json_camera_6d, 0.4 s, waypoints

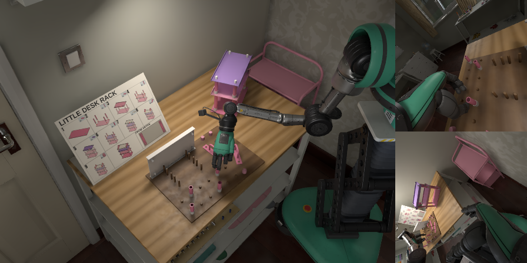R 783 -253 1437, -86 46 -23, -25 2 97, 96, tips 15 -12 123, 21 106 124, 4 106 125, -13 107 122, -28 104 102. L 81 120 1323, -2 72 69, 21 -67 71, 29, tips 15 -24 124, 24 -69 125, 7 -69 125, -10 -40 66, -21 -39 60. Base. Camera 1152, -1 -68 -74
{"right": {"position": [0.783, -0.253, 1.437], "rotation": [-0.448, -0.888, -0.102, -0.253, 0.016, 0.967], "gripper": 0.096, "thumb": [0.015, -0.012, 0.123], "index": [0.021, 0.106, 0.124], "middle": [0.004, 0.106, 0.125], "ring": [-0.013, 0.107, 0.122], "little": [-0.028, 0.104, 0.102]}, "left": {"position": [0.081, 0.120, 1.323], "rotation": [-0.978, -0.154, 0.139, 0.207, -0.673, 0.710], "gripper": 0.029, "thumb": [0.015, -0.024, 0.124], "index": [0.024, -0.069, 0.125], "middle": [0.007, -0.069, 0.125], "ring": [-0.010, -0.040, 0.066], "little": [-0.021, -0.039, 0.060]}, "base": [0.000, 0.000, 0.000]}

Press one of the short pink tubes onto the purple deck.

{"right": {"position": [0.783, -0.254, 1.438], "rotation": [-0.450, -0.887, -0.100, -0.248, 0.016, 0.969], "gripper": 0.096, "thumb": [0.015, -0.012, 0.123], "index": [0.021, 0.106, 0.124], "middle": [0.004, 0.106, 0.125], "ring": [-0.013, 0.107, 0.122], "little": [-0.028, 0.104, 0.102]}, "left": {"position": [0.082, 0.127, 1.331], "rotation": [-0.977, -0.154, 0.147, 0.213, -0.674, 0.708], "gripper": 0.027, "thumb": [0.015, -0.028, 0.124], "index": [0.023, -0.068, 0.125], "middle": [0.007, -0.067, 0.125], "ring": [-0.010, -0.040, 0.065], "little": [-0.021, -0.039, 0.059]}, "base": [0.000, 0.000, 0.000]}
